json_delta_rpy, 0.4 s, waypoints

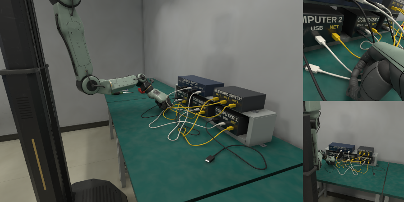R 597 97 806, 32 13 -94, 55 -84 7, 0, tips 23 47 129, 25 63 132, 8 52 86, -13 49 76. Base. Camera 181 -923 1211, 28 91 -30, 95 -30 -2

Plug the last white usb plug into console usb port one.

{"arm": {"position": {"x": -16.5, "y": -3.1, "z": 8.1}, "rotation": {"roll": 0.8, "pitch": 0.8, "yaw": -2.9}, "thumb": {"thumb_x": 0.0, "thumb_y": 5.0, "thumb_z": -2.9}, "index": {"index_x": 1.0, "index_y": -6.0, "index_z": -3.9}, "middle": {"middle_x": 0.1, "middle_y": 0.1, "middle_z": -6.5}, "ring": {"ring_x": 0.0, "ring_y": 1.1, "ring_z": -4.9}}}
